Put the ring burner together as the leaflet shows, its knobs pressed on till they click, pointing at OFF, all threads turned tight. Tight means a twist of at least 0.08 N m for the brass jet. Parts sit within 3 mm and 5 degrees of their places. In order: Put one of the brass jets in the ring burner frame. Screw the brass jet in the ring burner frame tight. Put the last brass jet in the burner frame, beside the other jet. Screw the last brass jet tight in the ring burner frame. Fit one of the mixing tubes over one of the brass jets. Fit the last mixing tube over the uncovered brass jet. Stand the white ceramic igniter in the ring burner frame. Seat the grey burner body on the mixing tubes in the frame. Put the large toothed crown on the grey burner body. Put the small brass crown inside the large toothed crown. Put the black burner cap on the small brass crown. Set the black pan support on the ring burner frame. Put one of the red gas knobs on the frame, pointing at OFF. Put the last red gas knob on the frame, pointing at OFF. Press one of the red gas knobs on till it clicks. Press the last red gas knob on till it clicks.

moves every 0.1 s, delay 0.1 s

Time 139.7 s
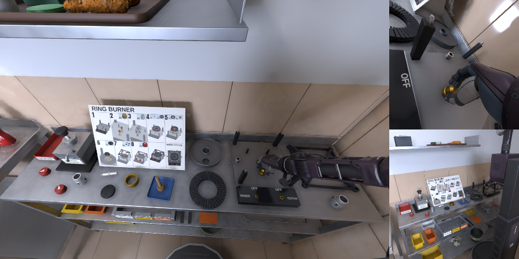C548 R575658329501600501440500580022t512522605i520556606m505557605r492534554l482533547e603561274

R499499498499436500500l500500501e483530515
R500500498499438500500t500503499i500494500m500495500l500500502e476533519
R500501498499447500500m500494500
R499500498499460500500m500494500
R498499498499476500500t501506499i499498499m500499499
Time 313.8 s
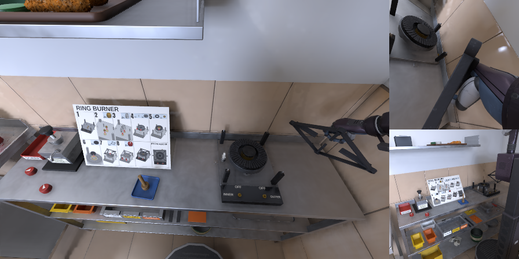C548 R630616339513599511436500576000t517531591i515549593m506538553r492536547l482535542e608565261

hold
hold
R487488491500498500500
R474482483500496500500
R461474477501494499500
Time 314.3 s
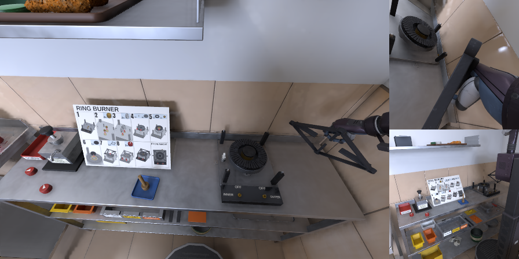C548 R629616338513599510435500576000t517531591i515549593m506538553r492536547l482535542e609564259

R453471478501492499500t501527475i508470466
R448468489501491500500
R446468503500491500500
R448468517500491500500
R449468525501491500500e492498529
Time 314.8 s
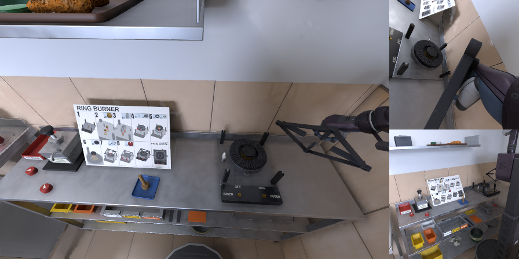C548 R609605333511599512426500568000t516532591i515549593m506538553r492536547l482535542e613560249

R451468528501491500500e489496535
R451468528501491500500e486495538
R452469527501491500500t503526476e483495540
R454471527501492500500e482492536
R464481521501494500500
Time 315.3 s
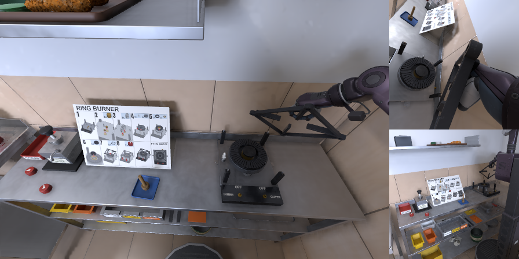C548 R589593344509599512418500557000t514532591i516549594m505538553r492536547l482535542e608559264

R475492513501496499500
R488498504
R495498500
hold
hold
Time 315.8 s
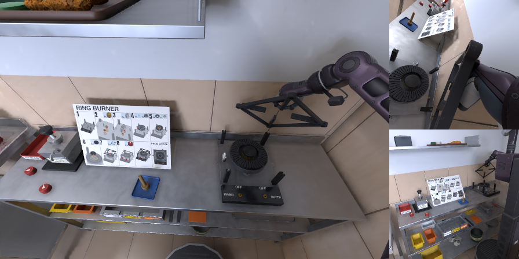C548 R577589353508599512414501551000t514532591i516550594m505538553r492536547l482535542e603557273

hold
hold
R498495497502500500500
Rt504525478i508469465
hold
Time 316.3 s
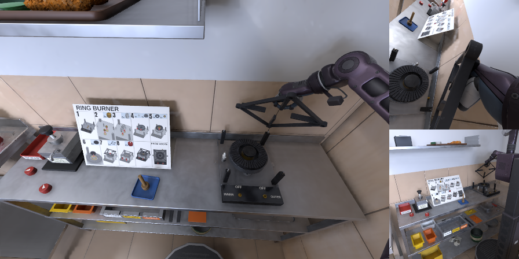C548 R576589353508599513414500551000t514532591i516550594m505538553r492536547l482535542e603557273

R498494498501500499500
hold
Rt505526477i508468464
R498497497502504500500e503497496
R498500496503511501500
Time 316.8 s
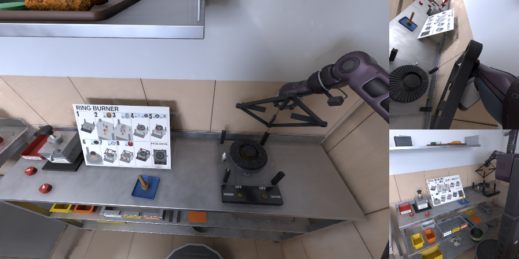C548 R576589353508599513414500551000t514532591i516549594m505538553r492536547l482535542e603557273

R498503495504514502500
R497506494503512502500
R495505494503508501500
R493506493502505500500
R489506489503504498500
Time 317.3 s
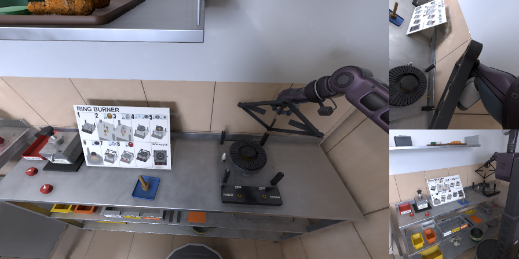C548 R576594352507599515424496565000t514532591i516550594m505538553r492536547l482535542e606559268

R484508485503504498500
R480511482504505497500
R478514482504506497500
R478517484504507497500
R478518486503507497500
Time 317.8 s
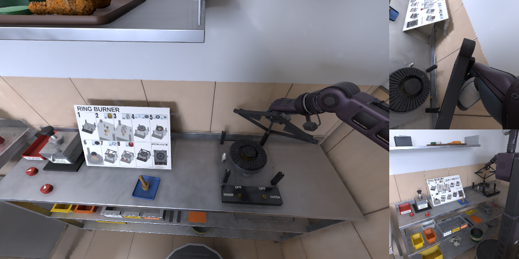C548 R570600347512597519429495570000t513533591i516550594m505538553r492536547l482535542e609561263

R479519488503507497500
R479518490503507497500
R480519491503506497500
R481520492503506497500e496510505
R483521492503505497500e495510506
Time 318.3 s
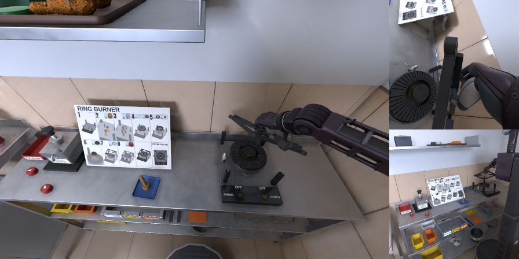C548 R561609342519596522436494577000t513533591i516550594m505538553r492536547l482535542e609565262

R484520493504505497500e495510506
R488515494t506525479
R492507497
R497499498
hold
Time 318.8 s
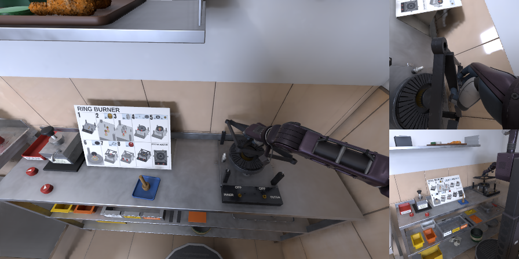C548 R555619340524594526441493581000t513533591i516550594m505538553r492536547l482535542e607570265

hold
hold
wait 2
R496506496502501500500
R494515494504502500500
R493521492505502500500
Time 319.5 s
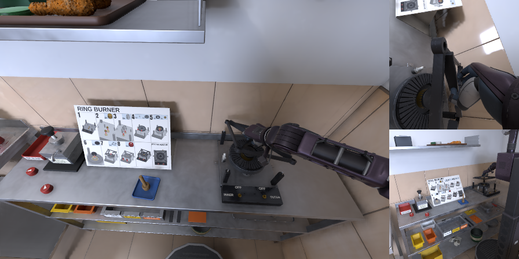C548 R554621339524593527442492581000t513533591i516550594m505538553r492536547l482535542e607570265

R494519494505501500500
R495517495504500499500
R495516496
R496514496502501498500
R496513496i508468463
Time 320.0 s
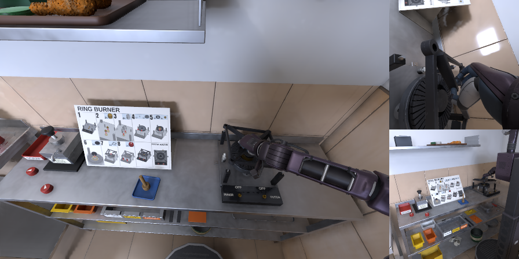C548 R552630337526591532442488581000t513533591i516550594m505538553r492536547l482535542e605577264

R497507497501500499500
hold
hold
hold
hold
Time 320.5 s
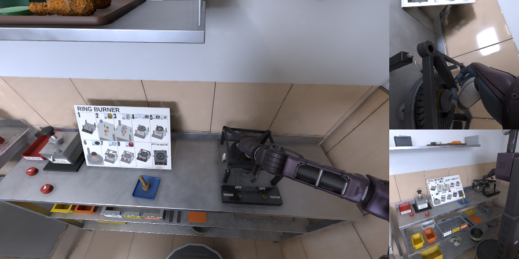C548 R551634337527590533442487581000t513533591i516550594m505538553r492536547l482535542e604579263

hold
hold
R498501497501500500500
R498505497
R497508496501500500500
R497507497501500499500
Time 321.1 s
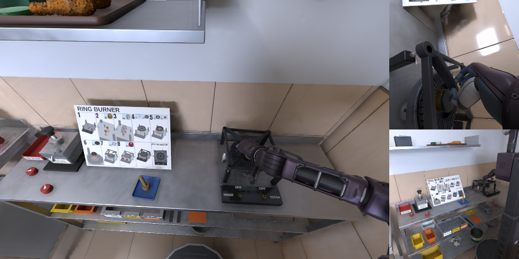C548 R551636336527590534442487581000t513533591i516550594m505538553r492536547l482535542e604580263

R497508497501500499500
R497507497501500499500
R498504498
hold
hold
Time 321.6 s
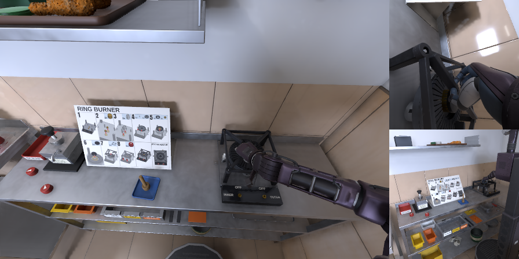C548 R551640336528589535442486580000t513533591i516550593m505538553r492536547l482535542e603583263

R499500499t505521485i506472474
Rt502508496i502488493
Rt500499500i500501500
Rt500497500i499504500
Rt500495500i498506500
Rt500486500i498513498m500499504r500499503l500499501
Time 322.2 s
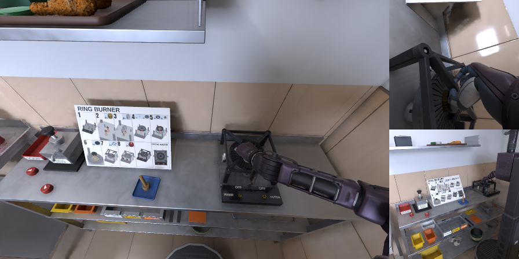C548 R551640336528589535442486580002t513530591i516552594m505538553r492536547l482535542e603583263

Rt501489500i498508498m500500505l500499504
Rt501493500i498504499m500500505r500498506
Rt501499499m500500505r500499503l501499505
Ri500498500m500499504
Rm500499504r500500502l500500503
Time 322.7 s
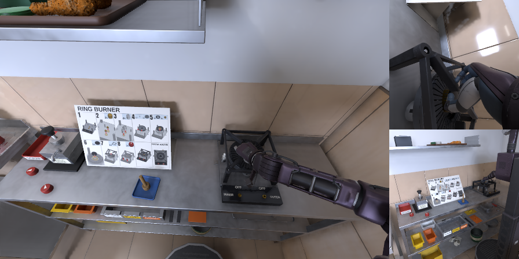C548 R551640336528589535442486580017t514519591i514560592m506537559r492534552l482533547e603583263

hold
R499497500l500500501
R498490499r500500502
R498483499
R499481499
R500483500
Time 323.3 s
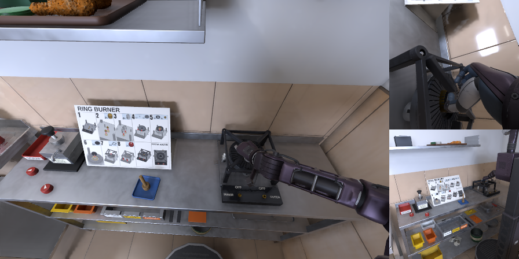C548 R551637336528589535442486580015t514520590i514559592m505536563r492534555l482533550e604582263

R499489500
hold
hold
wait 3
R500500501
R500501501
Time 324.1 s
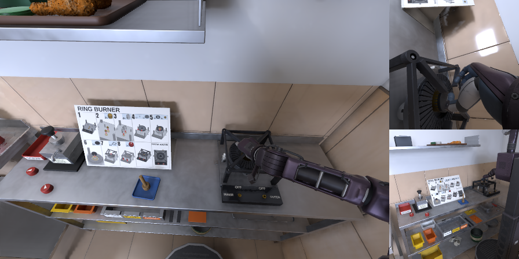C548 R551633336528589535442486580015t514520590i514559592m505536563r492534555l482533550e605580263

hold
hold
hold
R487497500499500500500
R475494501498499500500
R460490502497498501500e483505526
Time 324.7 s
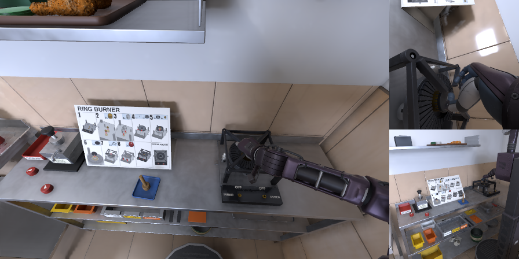C548 R550633336528589535442487581015t514520590i514559592m505536563r492534555l482533550e604580264

R453489502496498501500e478505531
R450489502496498501500e474506533
R453490502496498501500e473507530
R461491502e478505524
R472493501498499501500
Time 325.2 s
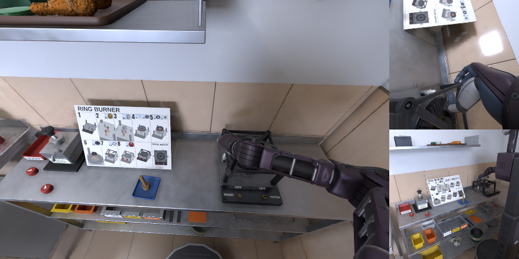C548 R530628337526592530440490579015t514520590i514559592m505536563r492534555l482533550e594584278

R484496500
hold
hold
R499500499
hold
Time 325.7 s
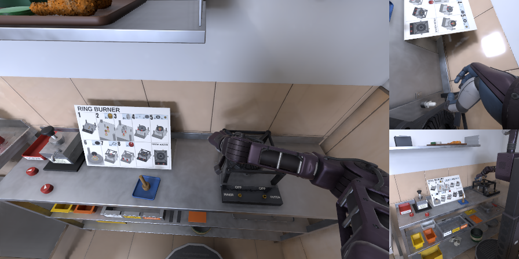C548 R522627338524593529439491579015t514520590i514559592m505536563r492534555l482533550e589584282

Rt500500501i500501501
Rt501495507i500507508m499501509
Rt500485513i501519513m498511528
Rt501474512i503524511m499535540
Rt499477506i504521504m500547531
Rt498484500i505511500m501542515
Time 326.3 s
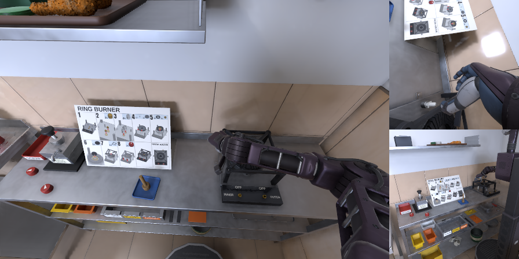C548 R522627338524593529439491579044t514505603i515578605m504546591r492534555l482533550e589584282

Ri503504499m502525502
hold
Rt500499500
Rm500501500
B500502500
B499506500
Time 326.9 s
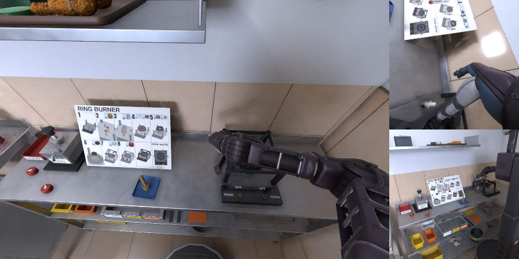C548 R522627338524593529439491579080t513489603i519587605m506590605r492534555l482533550e589584282

B499513500
B498520500
B498528500
B497535500
R498499499 B496541500
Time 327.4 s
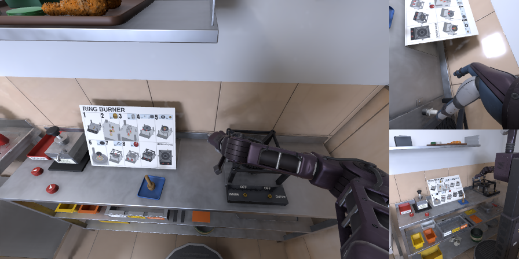C548 R522627338524593529439491579080t513490603i519587605m505590605r492534555l482533550e588584283

B495546501
B495552501
B495557500
B495563500
B494566500
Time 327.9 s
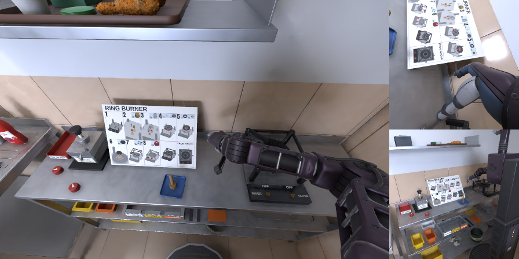C548 R522627338524593529439491579080t513490603i519587605m505590605r492534555l482533550e588584283

B493569501
B493572501
B493573500
B493575500
B493575500
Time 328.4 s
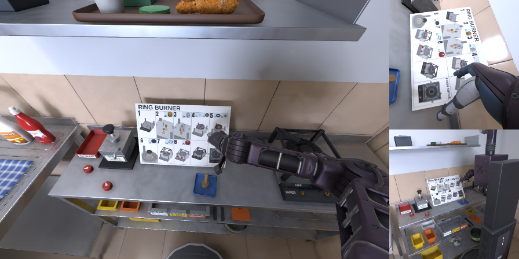C548 R522627338524593529439491579080t513490603i519587605m505590605r492534555l482533550e588584283

B493576501
B493575501
B493574501
B494571500
B494568500
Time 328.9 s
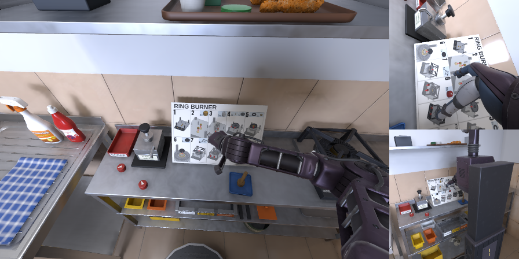C548 R522627338524593529439491579080t513490603i519587605m505590605r492534555l482533550e589584282

B494566500
B494561500
B495556500
B495551501
B496545501
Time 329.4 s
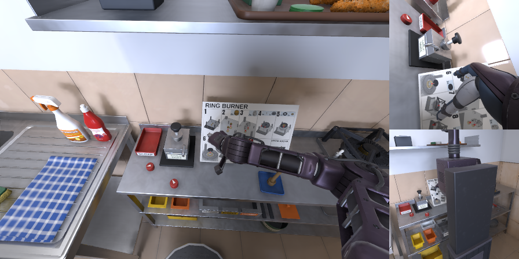C548 R523627338525593529439491579080t513490603i519587605m505590605r492534555l482533550e587584282

B496539500
B497533500
B498526500
B498519500
B499512500
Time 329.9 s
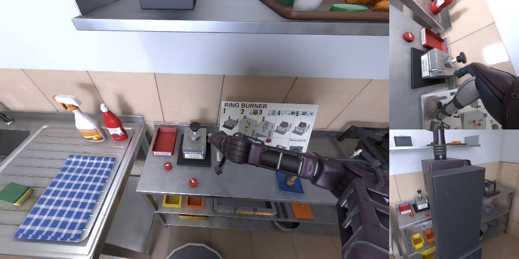C548 R523627338525593529439491579080t513490603i519587605m505590605r492534555l482533550e590584282

hold
hold
hold
R486501500499500500500t500503501i501499500m500498500
R470502501498499500500t500512503i500495502m500493501r500500499l500500499
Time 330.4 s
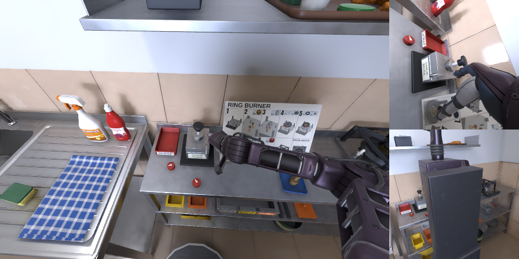C548 R522627338524593529439491579080t513490603i519587605m505590605r492534555l482533550e589584282

R452504502498499501500t500508502i500497501m500495501r499500500l501500500
R446505503497499501500t500526503i500488502m500486501r500500498l500500498
R442505503497498501500t500502501i500501500m500499500r500500501l500500501e451509525
R441505502497498501500t500516500i500494501m500492499r500500499l500500499e449505524
R440505502497498501500t500490497i500505498m500502499r500500501l500500501e449496524
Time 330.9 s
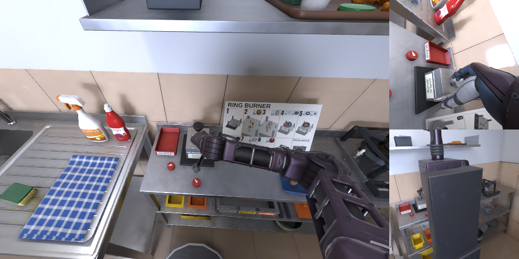C548 R506628339523594526439493579059t513507607i520577607m505579606r492534554l482533549e573589292

R442507502497498501500i500498498m500498499l500500501e450495520
R447511502497498501500t500490498r500500501
R454518502497499501500t500507500i500502499m500492499r500500499l501500500
R464527501497499502500t502532497i500491501m500481497r500500498l500500498
R474535500497498502500t500503499i500497499m500496500r500500501l501500500
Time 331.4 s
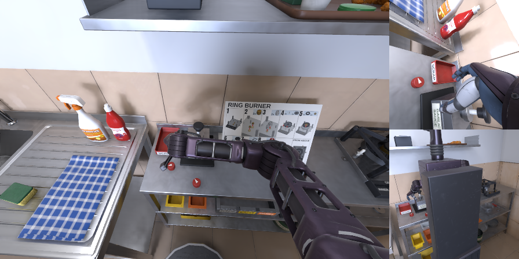C548 R478633341521596521436497577062t513502605i519578606m505576605r492534555l482533550e550589300

R486545500497498502500t500495499i500495499r500500501l500500501
R494550500497498501500t499487500m500506501
R499547499e492517489
R500536499499499501500
R500521499
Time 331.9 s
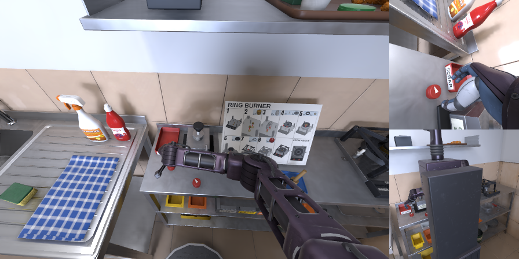C548 R471652341519597516434500575051t513508604i519572606m505571605r492534555l482533550e541598296

hold
R499501499
hold
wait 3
R499509500
R499517500
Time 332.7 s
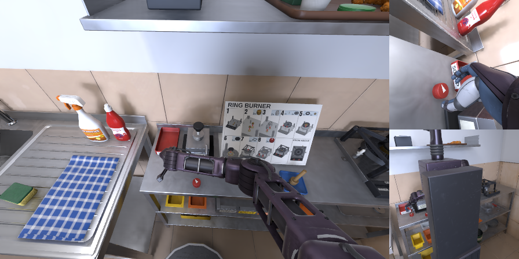C548 R471659341518597516434500575052t513507604i519572606m505571605r492534555l482533550e540600294

R499523500500500499500
R499520500
R499513499
R499505499
hold
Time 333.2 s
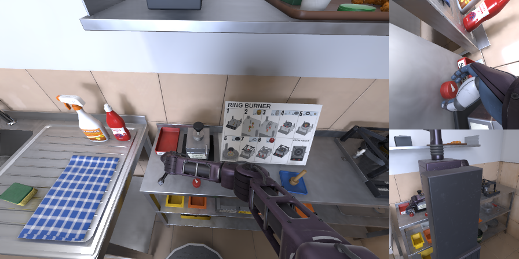C548 R471667341519597516434500575052t513507604i519572606m505571605r492534555l482533550e537603292

Rt500506500i500496500m500495500
hold
Ri500496500
Rt500504500i500496500m500495500
Rt500504500i500495500
